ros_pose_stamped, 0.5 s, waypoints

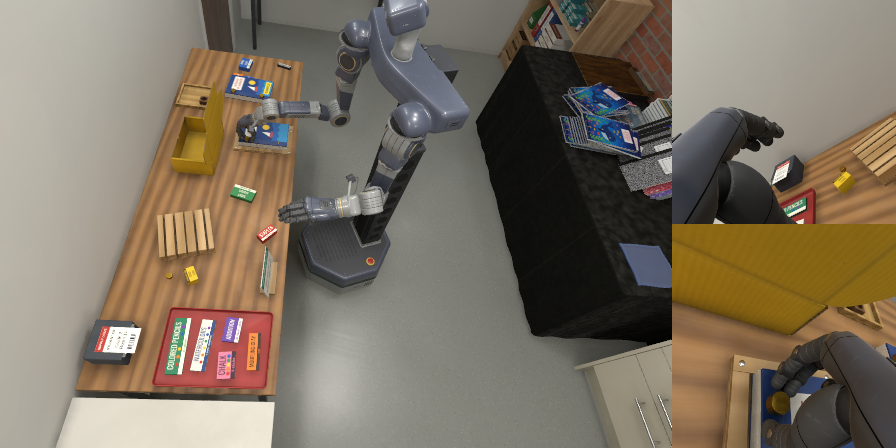R 466 -319 53, -1 1 -100, 70 -72 -2, 29, tips 15 24 125, 24 68 125, 6 68 125, -10 40 65, -22 39 59. L 439 299 329, 56 -14 -82, -79 20 -57, 96, tips 15 12 123, 21 -106 124, 4 -106 125, -13 -107 122, -28 -104 102. Base. Camera 673 878 1322, -29 -45 -85, -93 34 14
right_pose: {position: {x: 0.4659, y: -0.3190, z: 0.0533}, orientation: {x: -0.927, y: -0.375, z: 0.004, w: 0.009}}
right_gripper: {position: 0.0289}
right_thumb: {thumb_x: 0.0148, thumb_y: 0.0243, thumb_z: 0.1245}
right_index: {index_x: 0.0237, index_y: 0.0682, index_z: 0.1249}
right_middle: {middle_x: 0.0064, middle_y: 0.0681, middle_z: 0.1251}
right_ring: {ring_x: -0.0098, ring_y: 0.0403, ring_z: 0.0655}
right_little: {little_x: -0.0215, little_y: 0.0394, little_z: 0.0591}
left_pose: {position: {x: 0.4386, y: 0.2990, z: 0.3295}, orientation: {x: -0.587, y: 0.752, z: -0.236, w: 0.186}}
left_gripper: {position: 0.0960}
left_thumb: {thumb_x: 0.0150, thumb_y: 0.0120, thumb_z: 0.1231}
left_index: {index_x: 0.0211, index_y: -0.1057, index_z: 0.1242}
left_middle: {middle_x: 0.0040, middle_y: -0.1062, middle_z: 0.1253}
left_ring: {ring_x: -0.0125, ring_y: -0.1069, ring_z: 0.1215}
left_little: {little_x: -0.0281, little_y: -0.1044, little_z: 0.1022}
base: {forward: 0.0000, left: 0.0000, turn_left: 0.000}

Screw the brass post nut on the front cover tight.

right_pose: {position: {x: 0.4664, y: -0.3195, z: 0.0529}, orientation: {x: -0.879, y: -0.476, z: 0.000, w: 0.005}}
right_gripper: {position: 0.0292}
right_thumb: {thumb_x: 0.0149, thumb_y: 0.0240, thumb_z: 0.1244}
right_index: {index_x: 0.0237, index_y: 0.0683, index_z: 0.1249}
right_middle: {middle_x: 0.0064, middle_y: 0.0694, middle_z: 0.1252}
right_ring: {ring_x: -0.0098, ring_y: 0.0403, ring_z: 0.0656}
right_little: {little_x: -0.0212, little_y: 0.0394, little_z: 0.0586}
left_pose: {position: {x: 0.4393, y: 0.2988, z: 0.3293}, orientation: {x: -0.582, y: 0.755, z: -0.240, w: 0.184}}
base: {forward: 0.0003, left: 0.0003, turn_left: 0.000}
